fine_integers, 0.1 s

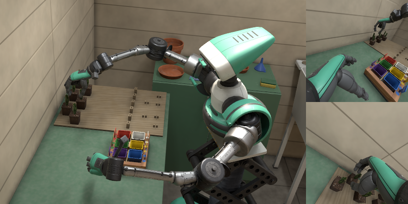R 703 -246 1019, 16 -6 -99, 94 -30 17, 34, tips 15 22 124, 24 71 125, 7 71 125, -10 40 66, -21 39 59. L 607 220 983, -41 -56 -72, -80 60 -1, 96, tips 15 12 123, 21 -106 124, 4 -106 125, -13 -107 122, -28 -104 102. Base. Camera 762 1348 1964, -22 -82 -52, -97 22 7
70306,-24609,101883,24260,17628,1442,3381,1464,2210,12398,2402,7082,12497,652,7099,12523,-978,3995,6618,-2097,3899,5950,60688,21978,98332,10826,-21664,4431,9600,1509,1202,12308,2107,-10566,12423,401,-10619,12530,-1251,-10690,12154,-2811,-10442,10219,0,0,0

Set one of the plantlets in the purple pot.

70356,-24584,101859,24260,17630,1444,3348,1472,2184,12398,2400,7088,12495,650,7105,12520,-986,4010,6550,-2068,3902,5966,60625,21781,98284,10697,-21710,4372,9600,1509,1202,12308,2107,-10566,12423,401,-10619,12530,-1251,-10691,12154,-2811,-10442,10219,351,-351,111
